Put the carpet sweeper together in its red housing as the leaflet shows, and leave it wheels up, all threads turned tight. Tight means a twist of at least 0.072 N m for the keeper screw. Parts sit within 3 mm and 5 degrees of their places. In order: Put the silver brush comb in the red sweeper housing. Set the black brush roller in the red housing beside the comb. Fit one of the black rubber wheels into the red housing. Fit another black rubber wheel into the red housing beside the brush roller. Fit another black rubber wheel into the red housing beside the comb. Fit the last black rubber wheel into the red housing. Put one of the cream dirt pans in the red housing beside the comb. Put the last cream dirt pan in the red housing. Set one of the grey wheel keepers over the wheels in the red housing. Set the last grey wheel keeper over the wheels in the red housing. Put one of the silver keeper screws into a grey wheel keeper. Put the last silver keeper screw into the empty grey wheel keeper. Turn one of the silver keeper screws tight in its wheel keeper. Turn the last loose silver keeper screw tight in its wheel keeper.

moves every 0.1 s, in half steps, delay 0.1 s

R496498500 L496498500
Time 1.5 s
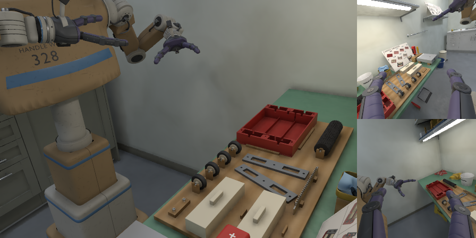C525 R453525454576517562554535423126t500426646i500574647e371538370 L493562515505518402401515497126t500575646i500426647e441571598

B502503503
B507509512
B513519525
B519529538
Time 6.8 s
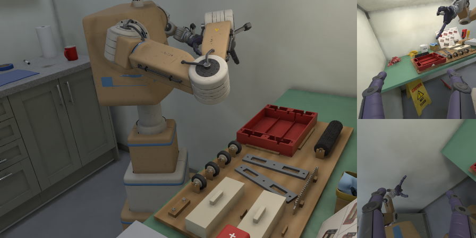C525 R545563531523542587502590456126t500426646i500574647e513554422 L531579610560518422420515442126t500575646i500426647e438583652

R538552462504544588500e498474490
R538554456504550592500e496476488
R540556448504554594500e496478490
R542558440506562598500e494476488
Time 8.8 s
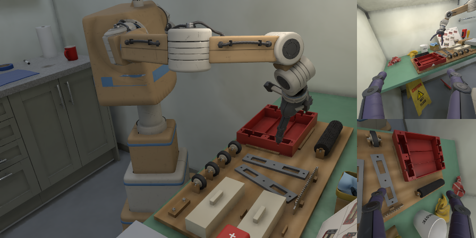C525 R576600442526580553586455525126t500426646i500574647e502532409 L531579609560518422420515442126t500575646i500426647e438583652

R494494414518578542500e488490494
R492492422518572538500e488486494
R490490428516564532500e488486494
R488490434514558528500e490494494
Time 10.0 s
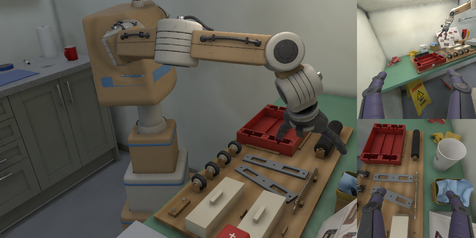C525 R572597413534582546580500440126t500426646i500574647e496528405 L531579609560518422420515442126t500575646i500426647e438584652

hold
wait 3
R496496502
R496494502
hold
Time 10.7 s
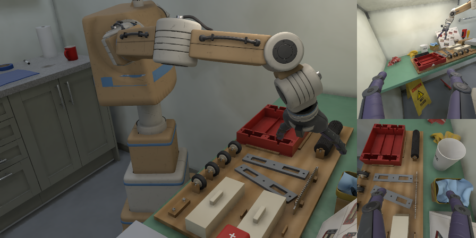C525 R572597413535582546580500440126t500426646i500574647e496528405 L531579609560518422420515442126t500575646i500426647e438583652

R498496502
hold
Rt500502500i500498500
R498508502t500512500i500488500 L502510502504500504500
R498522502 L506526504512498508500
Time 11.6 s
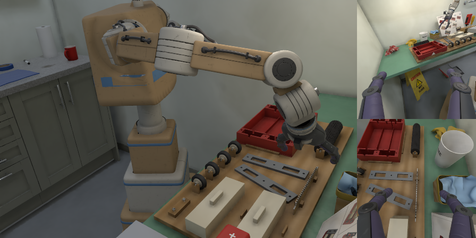C525 R572609413534582546580500440096t500442646i500555647e498534405 L536595610556541428418514444126t500575646i500426647e444580658

R498548502t500506500i500488500 L526614506544494532500
R498534500t500507500i500489500 L518618508542494532500
R498518500t500508500i500488500 L504618508540494530500
Rt500508500i500488500 L490620506538494528500
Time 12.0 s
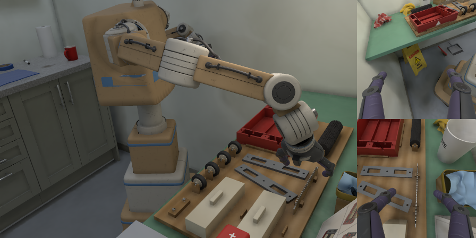C525 R573617413534582546580500440075t500450646i500542647e498539406 L540620612546570446417511445126t500575646i500426647e457578665

Rt500508500i500488500 L476622506534494524500
Rt500508500i500488500 L466620506528496520500
Rt500508500i500488500 L454614506524496518500
R496498502t500511500i500488500 L446614506520496516500
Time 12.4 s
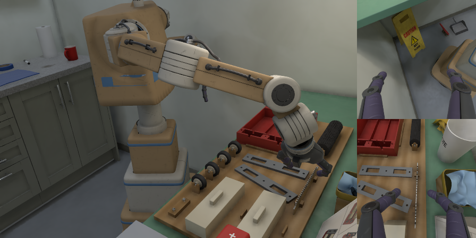C525 R572617413535582546580500440048t500461646i500526647e498539406 L532648614534587464417509444126t500575646i500426647e460583662

Rt500512500i500488500 L438608504518498512500
Rt500512500i500494500 L430610504516498510500
Rt500512500i500495500 L430604504514498510500
Rt500512500 L430604506514498510500
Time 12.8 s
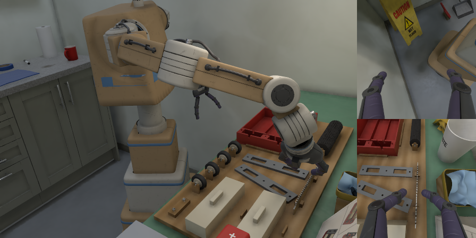C525 R572617413535582546580500440024t500477646i500518647e498539405 L519671614527593474417508445126t500575646i500426647e451590652

Rt500504499i500491498 L430606506514498508500
Rt500501500i500499500 L430606504514498508500
Rt500503500 L428606504514496508500
L430606506514496508500
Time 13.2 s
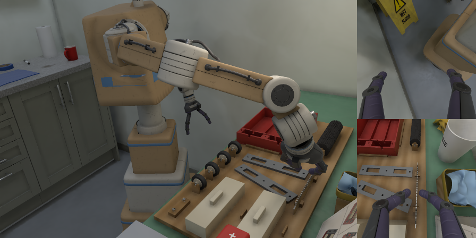C525 R572618413535582546580500440018t500480646i500514646e498539406 L506691615521596481417508444126t500575646i500426647e443595642

L430606506514498510500
L432606506514498510500
L430604506514498508500
L432602504514498508500
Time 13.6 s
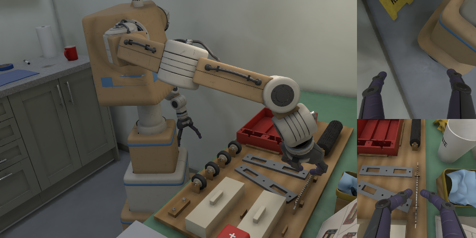C525 R572618413535582546580500440015t500484646i500516647e498539406 L492713616515598490417507444126t500575646i500426647e445601632

L438592504512498508500
L448578504510498508500
L458560504508498506500
L470540504506500504500
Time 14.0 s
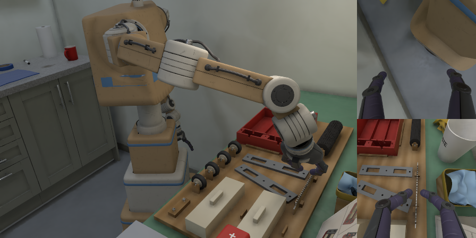C525 R572618413535582546580500440015t500484646i500516647e498539406 L481730617510599497418507444126t500575646i500426647e454607622

R498496502 L482524502504500504500
L492510502
hold
hold
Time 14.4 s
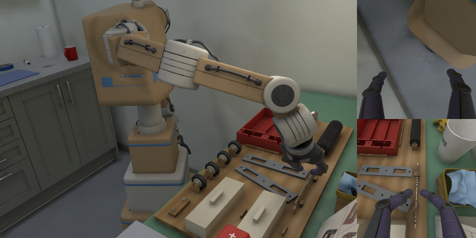C525 R572618413535582546580500440015t500484646i500516647e498539406 L478733617509600499418506444126t500575646i500426647e458609619

hold
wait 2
L500496502
hold
L498498502
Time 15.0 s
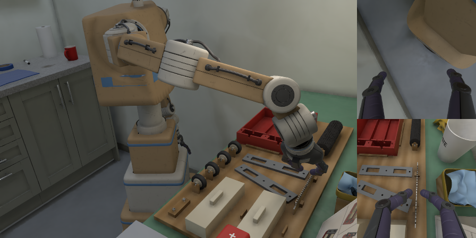C525 R572618413535582546580500440015t500484646i500516647e498539406 L479733617508600499418506444126t500575646i500426647e457609619

hold
hold
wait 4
R502512506
R506530510
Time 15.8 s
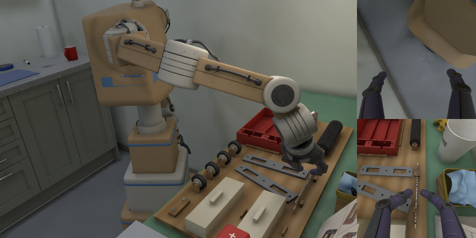C525 R572619414534582546580500440015t500484646i500516647e499540406 L478733617508600499418506444126t500575646i500426647e457609619

R510544514498502500500
R510550514
R508546512
R504542510
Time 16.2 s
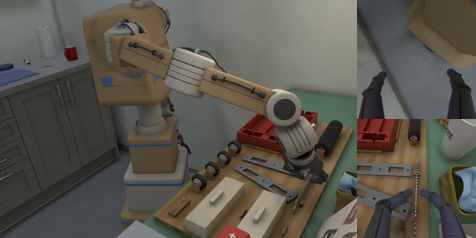C525 R575630416534582546580500439015t500484646i500516647e502547409 L478733617508600499418506444126t500575646i500426647e457609619

R502530506
R500524504
R498512502
hold
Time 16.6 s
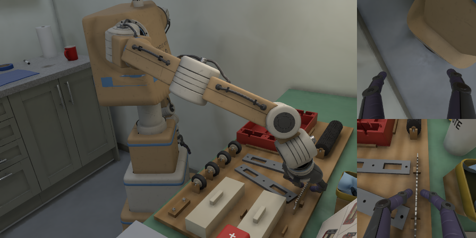C525 R575635416535582545579500439015t500484646i500516647e504551411 L478733617508600499418506444126t500575646i500426647e457609619

hold
Rt500505500i500494500
hold
Rt500505500
Rt500505500i500494500
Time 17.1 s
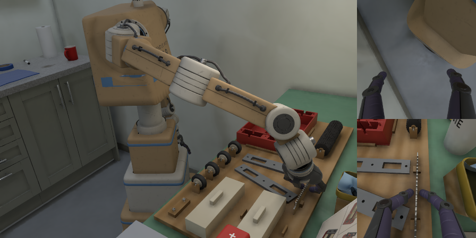C525 R575635416535582545579500439007t500488646i500511647e504551411 L478733617508600499418506444126t500575646i500426647e457609619

Rt500505500i500494500
Rt500505500i500494500
Rt500504498i500493497
Rt500513493i500480488
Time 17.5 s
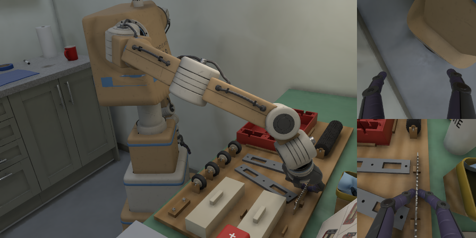C525 R575635416535582545579500439000t500492647i500508648e504551411 L478733617508600499418506444126t500575646i500426647e457609619

Rt500521487i500468479
Rt500523486i500467477
Ri500467478
hold
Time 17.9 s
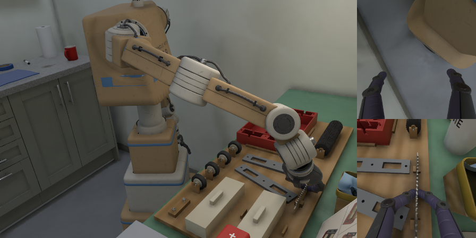C525 R575635416535582545579500439000t500493645i500506646e504551411 L478733617508600499418506444126t500575646i500426647e457609619

Rt500522487
hold
hold
R498494502
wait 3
R498476502
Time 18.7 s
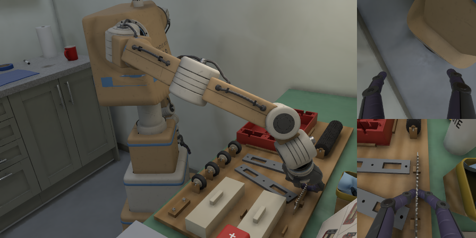C525 R575635416535582545579500439000t500493645i500506646e504551411 L478733617508600499418506444126t500575646i500426647e457609619

R498456504
R498436506
R500428514e488452484
R502432534e486454486
